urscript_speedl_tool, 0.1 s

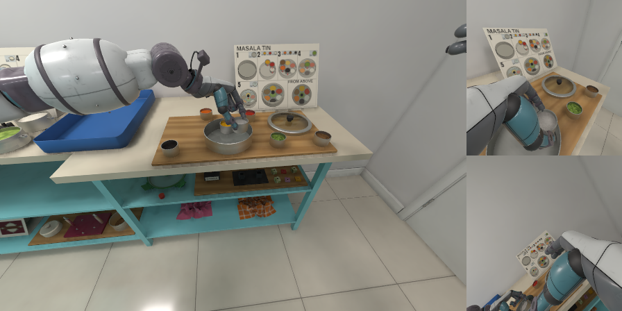R 329 32 257, -79 32 52, 54 -4 84, 119, tips 21 -14 152, 30 130 154, 6 130 155. L 18 272 501, 51 83 -23, -41 0 -91, 32, tips 21 -22 153, 22 -92 155, 9 -55 79. Camera 1244, 0 65 76, 100 0 0

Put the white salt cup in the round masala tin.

speedl(in_tool([0.000, 0.000, 0.000, 0.00, 0.00, 0.00]), a=5) # right
rq_move(0) # right
set_thumb([0.000, 0.000, 0.000]) # right
set_index([0.000, 0.000, 0.000]) # right
set_middle([0.000, 0.000, 0.000]) # right
speedl(in_tool([0.008, -0.002, 0.013, 0.00, 0.00, 0.00]), a=5) # left
rq_move(219) # left
set_thumb([0.000, 0.000, 0.000]) # left
set_index([0.000, 0.000, 0.000]) # left
set_middle([0.000, 0.000, 0.000]) # left
